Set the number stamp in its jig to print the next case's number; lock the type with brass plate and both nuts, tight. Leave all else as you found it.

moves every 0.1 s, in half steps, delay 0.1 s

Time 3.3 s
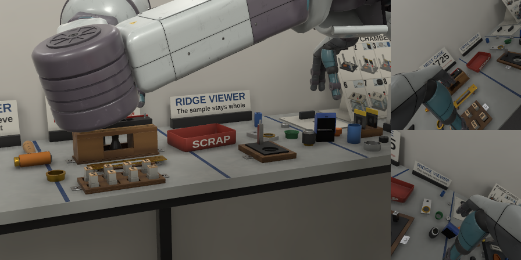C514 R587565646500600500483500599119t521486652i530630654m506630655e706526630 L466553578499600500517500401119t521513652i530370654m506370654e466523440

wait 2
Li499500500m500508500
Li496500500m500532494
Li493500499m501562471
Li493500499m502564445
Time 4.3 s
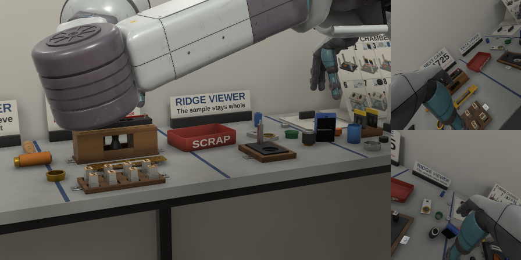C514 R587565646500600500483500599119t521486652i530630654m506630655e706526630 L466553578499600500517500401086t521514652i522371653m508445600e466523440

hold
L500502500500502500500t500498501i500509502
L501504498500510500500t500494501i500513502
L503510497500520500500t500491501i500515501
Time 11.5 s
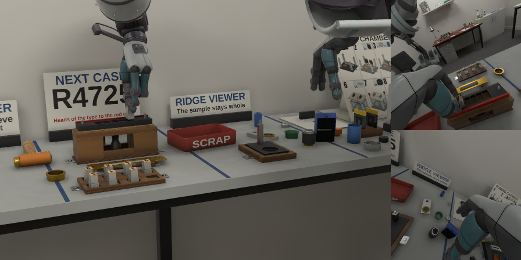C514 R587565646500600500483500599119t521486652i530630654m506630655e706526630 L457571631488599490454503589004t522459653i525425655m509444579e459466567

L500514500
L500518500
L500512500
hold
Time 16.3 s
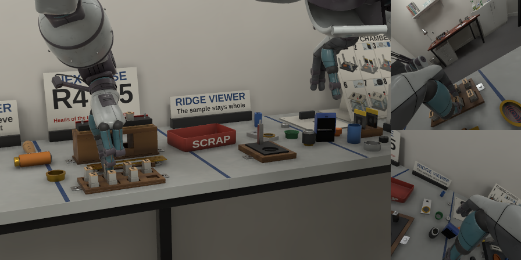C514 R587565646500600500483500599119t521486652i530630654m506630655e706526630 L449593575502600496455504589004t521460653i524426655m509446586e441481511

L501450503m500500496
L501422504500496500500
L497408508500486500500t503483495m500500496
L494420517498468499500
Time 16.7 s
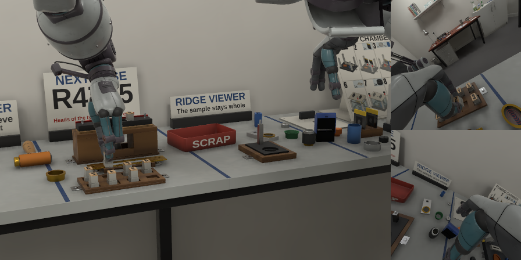C514 R587565646500600500483500599119t521486652i530630654m506630655e706526630 L449581576502600497453504588004t521460653i524426655m509446581e441483503

L490444528498448499500m500499498
L488468534498436499500
L487484536498434499500
L488490534500432500500
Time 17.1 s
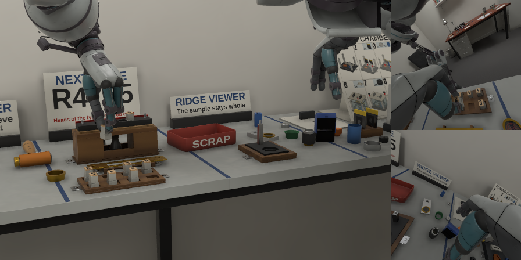C514 R587565646500600500483500599119t521486652i530630654m506630655e706526630 L447570582503600497423505564004t521460653i524426655m509445579e441484501

L490490535500432500500
L490490535500432500500
L489490536502432501500
L489490536502432501500
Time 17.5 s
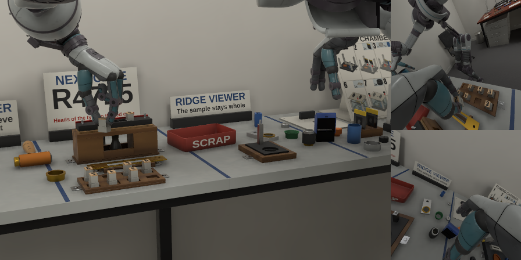C514 R587565646500600500483500599119t521486652i530630654m506630655e706526630 L445568589504600498402504518004t521460653i524426655m509445579e441488495

L488490534502430501500
L488490534502430501500e510552448
L490490535503432499500e513552452
L490490535502432501500e515554452
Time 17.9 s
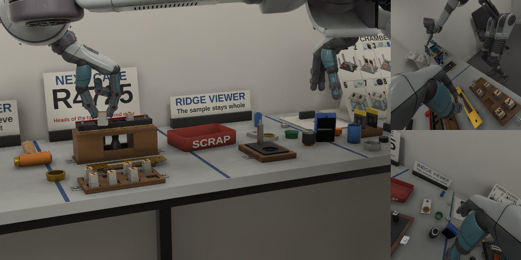C514 R587565646500600500483500599119t521486652i530630654m506630655e706526630 L443565597504600500405504468004t521460653i524426655m509445579e443498486

L489490536504430501500e516552455
L490492535502430501500e517542453
L490490535502432501500
L490490535502432501500
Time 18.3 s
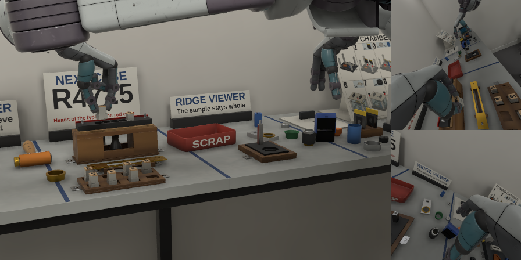C514 R587565646500600500483500599119t521486652i530630654m506630655e706526630 L441563605504600502433504426004t521460653i524426655m509445579e445506478

L489488536503432503500
L490490535503432503500
L490490535503432503500
L490488535501432503500
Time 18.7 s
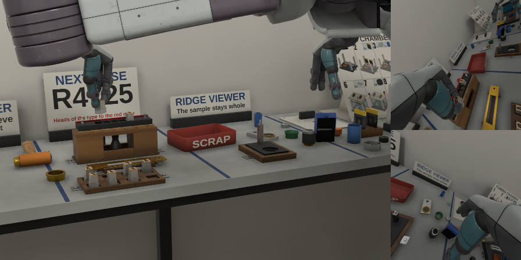C514 R587565646500600500483500599119t521486652i530630654m506630655e706526630 L439561612502600503477504403004t521460653i524426655m509445579e447508474

L492490535501434503500
L492492535501436503500e494494517
L492492533503440503500
L493508525503454503500t504482495m500499499
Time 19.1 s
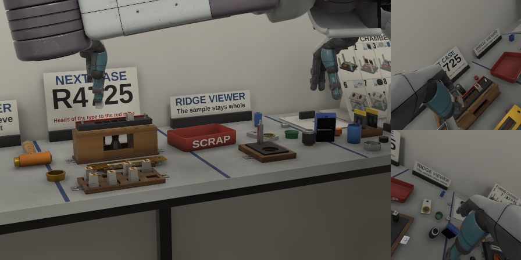C514 R587565646500600500483500599119t521486652i530630654m506630655e706526630 L437559619500600504525504403004t521460653i524426655m509445579e445506478

L495530515501470503500
L497542508499484502500
L499544504
L500530500501498503500
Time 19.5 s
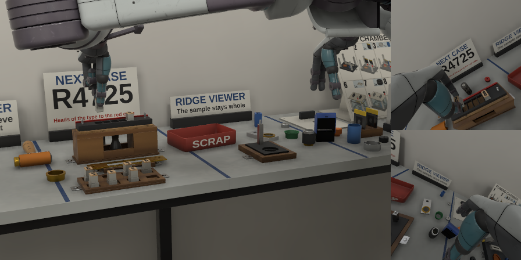C514 R587565646500600500483500599119t521486652i530630654m506630655e706526630 L436566622498600504544504410005t522460653i524426655m509444578e444503481

hold
L503500499500500500500
hold
L499500502
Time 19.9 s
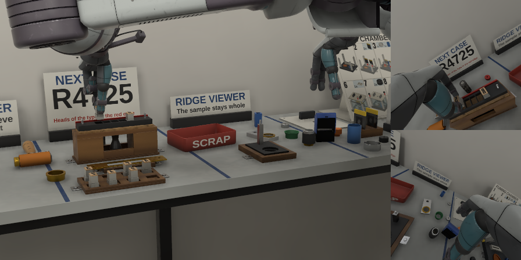C514 R587565646500600500483500599119t521486652i530630654m506630655e706526630 L436568622498600504544505411005t522460653i524426655m509444578e444503481

hold
L499506497499498502500
L500510494497496501500
L499510496497498501500
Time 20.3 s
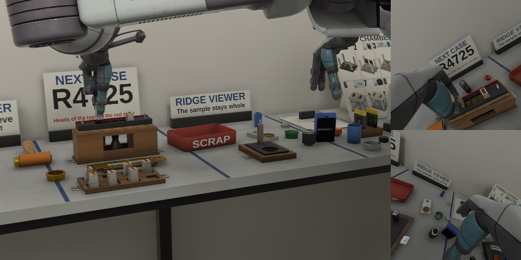C514 R587565646500600500483500599119t521486652i530630654m506630655e706526630 L436569622497600504545505411005t522460653i524426655m509444578e444503482

L496508499
L496508501
L497510501
L500514500
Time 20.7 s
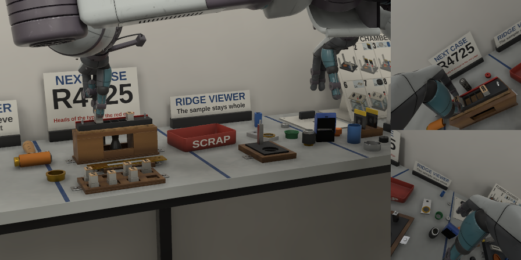C514 R587565646500600500483500599119t521486652i530630654m506630655e706526630 L435571622497600503546504411005t522460653i524426655m509444578e444502482

L501518498
L500512500
L500504500
hold
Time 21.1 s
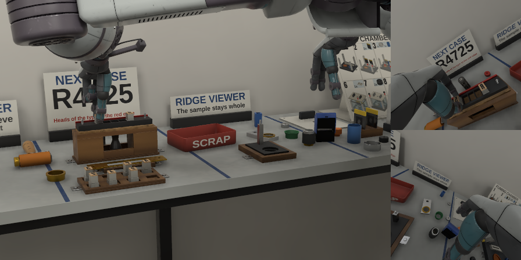C514 R587565646500600500483500599119t521486652i530630654m506630655e706526630 L435574622497600503546504411005t522460653i525426655m509444578e444502482

hold
L500500500t502486496i501513496
L500502500t501495499i501505499
Lt500501500i501500500
Li501500500
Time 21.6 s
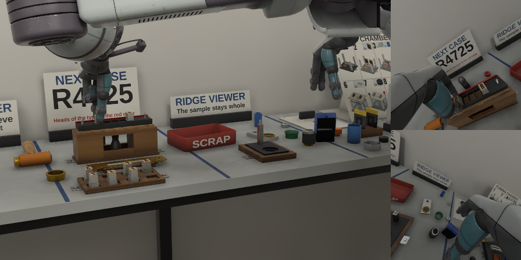C514 R587565646500600500483500599119t521486652i530630654m506630655e706526630 L435574622497600503546504411006t522461653i524425655m509444578e444502482

Lt500501500i500499500
L500498500
L500478500t500502500i499497500
L505456493t500504499i499495499
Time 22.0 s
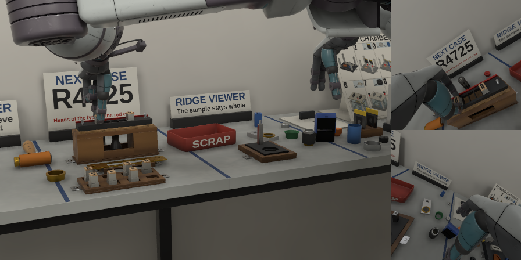C514 R587565646500600500483500599119t521486652i530630654m506630655e706526630 L435573622497600503546504411008t522463653i525424655m509444578e444502482

L520454467e516538461
L538468437t500501500m500501505e529558432
L547490417m500502509
L549506411501502498500m500501510
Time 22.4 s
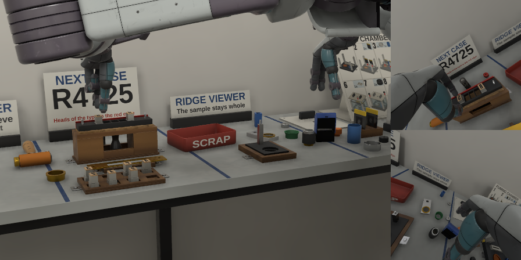C514 R587566646500600500483500599119t521486652i530630654m506630655e706526630 L440565613497600503546505411013t522466653i524419654m509445581e449514469

L551512412m500501509
L552514410t499500500m500500506e561556414
L552514410i499500501m500500503e565546415
L552516408m500499502e569540414
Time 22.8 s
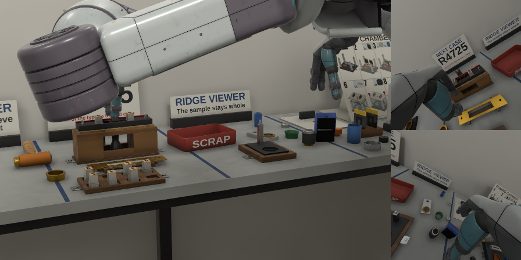C514 R587565646500600500483500599119t521486652i530630654m506630655e706526630 L449567595497600504545505411012t522465653i524419654m509446591e459525454

L553520411499502497500e573532416
L549528416
L539550433
L528570453
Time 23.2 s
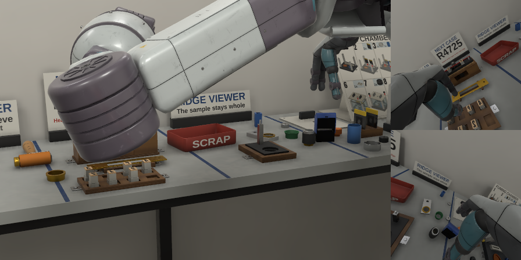C514 R587565646500600500483500599119t521486652i530630654m506630655e706526630 L460571576498600504544505411013t521465653i523419655m509445592e474533436

L516568474
L505554491
L500532500
hold
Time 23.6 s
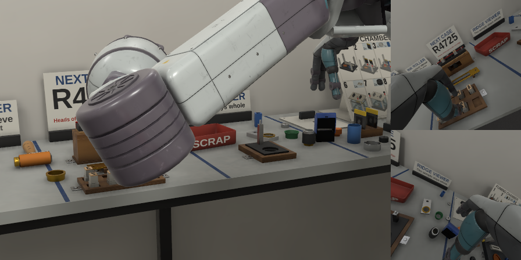C514 R587565646500600500483500599119t521486652i530630654m506630655e706526630 L463586569498600504544504410013t521465653i523419655m509445593e484538428

hold
hold
hold
L498516499
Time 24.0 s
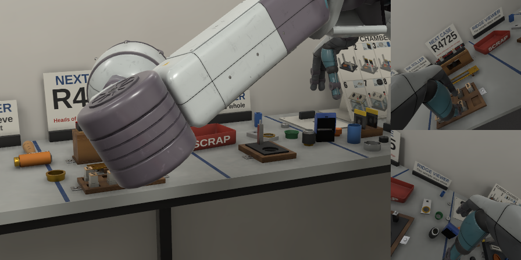C514 R587565646500600500483500599119t521486652i530630654m506630655e706526630 L463586569498600504544504410013t521465653i523419655m509445593e483538428

L499530497
L499532497
L498526499t500499500i500504500
L500518500t500495500i501507500
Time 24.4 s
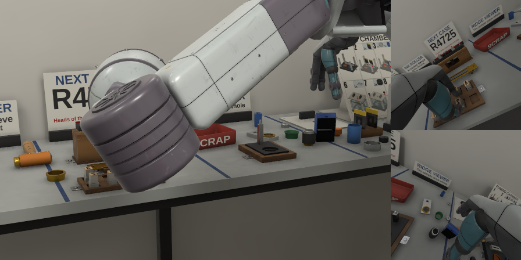C514 R587565646500600500483500599119t521486652i530630654m506630655e706526630 L463592569498600504544504410013t521465653i523419655m509445593e485540428

L500508500i501507500
Li501507499
hold
L500502500t501492498i502510497m500500498
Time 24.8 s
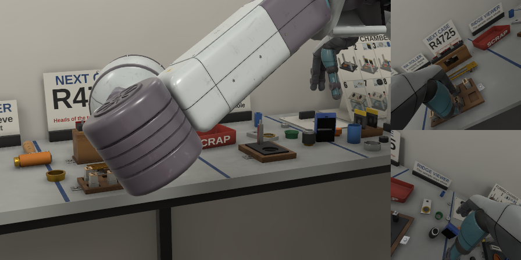C514 R587565646500600500483500599119t521486652i530630654m506630655e706526630 L463593569498600504544504410007t521462653i524425655m509445593e485540428

Lt502485495i503516494m500501496
Lt502482495i503517494
Lt502482495i503518494m500500496
Li502517494m500500496
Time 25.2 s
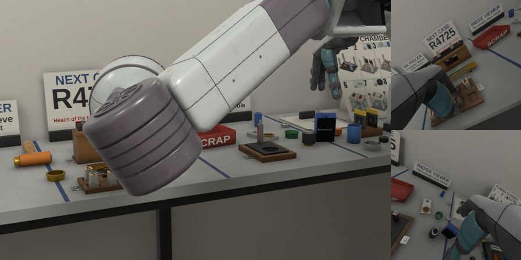C514 R587565646500600500483500599119t521486652i530630654m506630655e706526630 L463594569498600504544504410004t521461653i525427655m509446589e485540428

Lm500500496
L500496500m500500496
L500476500e494490498
L499450502m500500496e487482500
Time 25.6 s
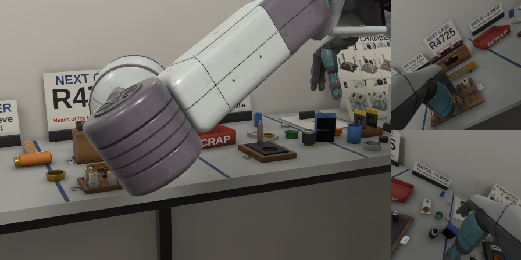C514 R587565646500600500483500599119t521486652i530630654m506630655e706526630 L463593569498600504544504410004t521461653i524427655m509446584e485539428

L497424509e476478506
L491410520m500500497e462474518
L481416542m500499498e442474543
L470432566500500500500e426472565
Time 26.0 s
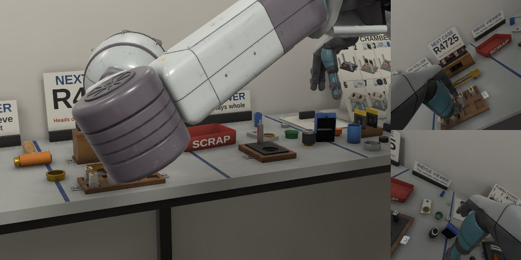C514 R587565646500600500483500599119t521486652i530630654m506630655e706526630 L462576572498600504544505410004t521461653i524427655m509446580e477534433

L462452582e420470582
L460468592e419464588
L460474594e423456589
L460476594e430450588
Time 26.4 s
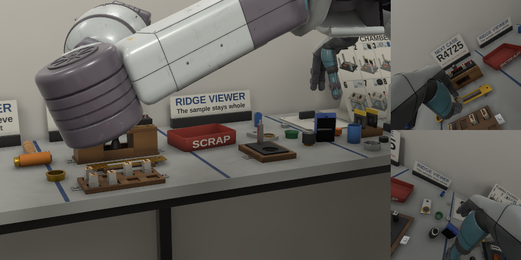C514 R587565646500600500483500599119t521486652i530630654m506630655e706526630 L454566590498600504544504410005t521461653i524427655m509445580e460526452

L460478594e437444588
L458476593e443434588
L459480591e450428580
L462484586504500501500e460428577
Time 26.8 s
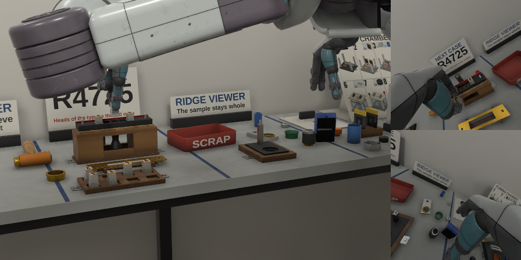C514 R587565646500600500483500599119t521486652i530630654m506630655e706526630 L446561611498600504544504410005t521461653i524427655m509445580e448512472

L473504565e472440560
L481524542
L489540519
L495542507
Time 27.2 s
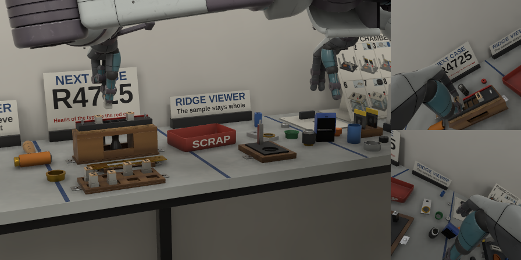C514 R587566646500600500483500599119t521486652i530630654m506630655e706526630 L441563624498600504544505410005t521461653i524427655m509445580e443501483

L500530500
hold
hold
hold
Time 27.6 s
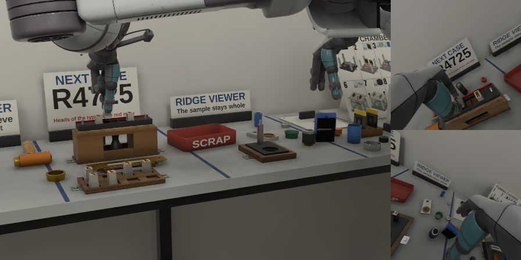C514 R587565646500600500483500599119t521486652i530630654m506630655e706526630 L441568624498600505544505411005t521461653i524427655m509445580e443501483

L499506497498496499500
L497512497499494497500
L496512499
L497510501
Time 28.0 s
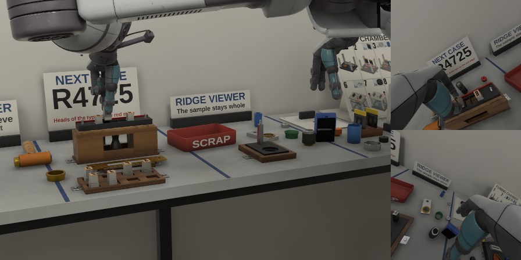C514 R587565646500600500483500599119t521486652i530630654m506630655e706526630 L440570624499600504547504412005t521461653i524427655m509445580e443501483

L497508501
L500510500
L500514500
L500516500
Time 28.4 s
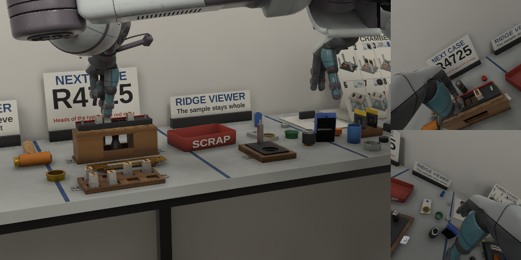C514 R587565646500600500483500599119t521486652i530630654m506630655e706526630 L440572624499600504547504412005t521461653i524427655m509445580e443500484

L500512500
L500504500
hold
hold
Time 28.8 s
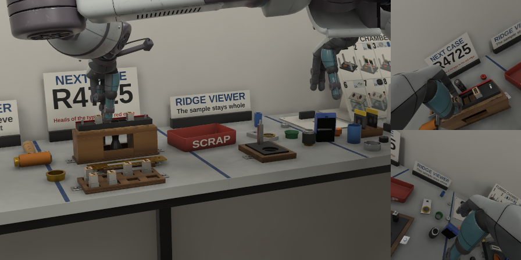C514 R587565646500600500483500599119t521486652i530630654m506630655e706526630 L440574624499600505547504412005t521461653i524427655m509445580e443500484

Lt501491498i501509498
L500502500t500501500i500501500
Li500499500
Lt500501500
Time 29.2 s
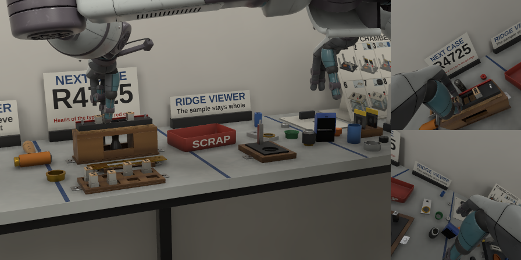C514 R587565646500600500483500599119t521486652i530630654m506630655e706526630 L440574624499600505547505412007t521463653i524425655m509445580e443500484

Li500499500
L500496500t500501500
L499474497t500504500i499495500m500500501
L500454489t500505500i499493499m500501506
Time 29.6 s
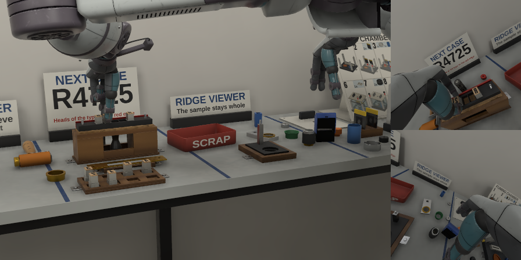C514 R587565646500600500483500599119t521486652i530630654m506630655e706526630 L440572624499600504547504412010t521464653i524424655m509445580e443500484

L503454456t500503500i499494499m500501505
L507472422t501500500i500497500m500500509e537578415
L506494400t501498500m500500506
L507506392498502499500i500501500m500500506
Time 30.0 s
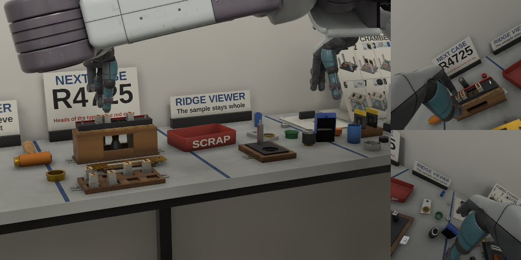C514 R587565646500600500483500599119t521486652i530630654m506630655e706526630 L441565609499600505547505412014t521466653i523418655m509446589e450515468

L507514392t500499500i500501500
L507516392m499500503e571558404
L507514392e573542405
L507514392499502502500
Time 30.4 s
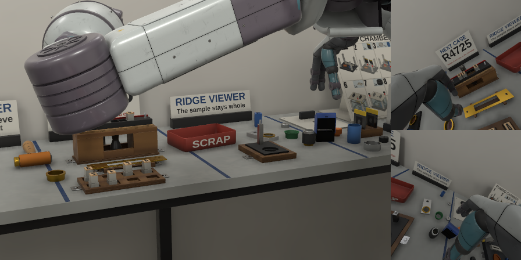C514 R587565646500600500483500599119t521486652i530630654m506630655e706526630 L441568586499600505546505411013t522466653i523418655m508446592e465529446

L505518391
L506524396
L505548415
L503570437
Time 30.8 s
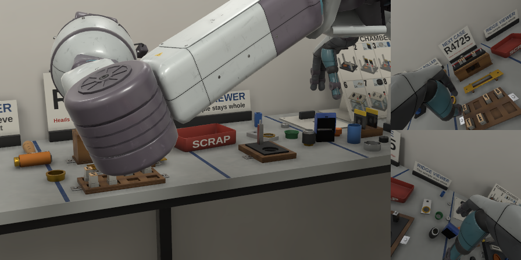C514 R587565646500600500483500599119t521486652i530630654m506630655e706526630 L442572566498600505545506411013t522466653i523418655m508446593e478535432

L501570468e535510474
L500558489
L501532498
hold
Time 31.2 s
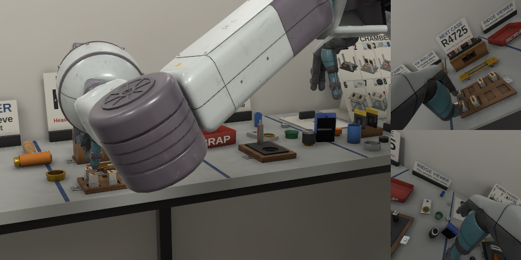C514 R587565646500600500483500599119t521486652i530630654m506630655e706526630 L442586560498600504545505411013t522466653i523418655m508446593e487538425

hold
L500500500
hold
L500508500
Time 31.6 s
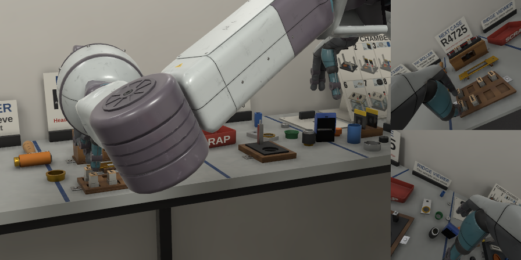C514 R587565646500600500483500599119t521486652i530630654m506630655e706526630 L442586560498600504545505411013t522466653i523418655m508446593e488538425

L500522500
L501532498
L501532498
L501524498t500496500i500504500
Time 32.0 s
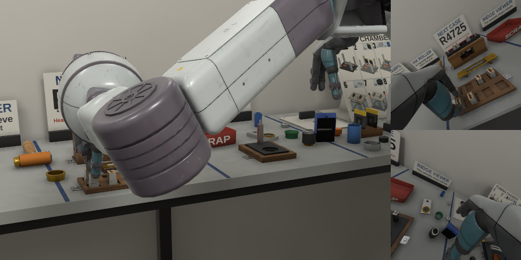C514 R587565646500600500483500599119t521486652i530630654m506630655e706526630 L442592560498600504545505411013t522466653i523418655m508446593e489540425

L500512500t500495500i501505500
L499504502t500495500i501505500
Lt500495500i501506500
L500500500t499500500i500503500
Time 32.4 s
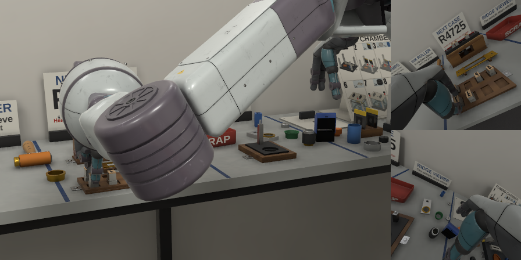C514 R587565646500600500483500599119t521486652i530630654m506630655e706526630 L442593560498600504545505411006t522461654i524423655m508446593e489540425

Lt500494498i500506498m500500499
Lt501488496i501512496m501500496
Lt502481494i502516494
Lt502483495m500500496
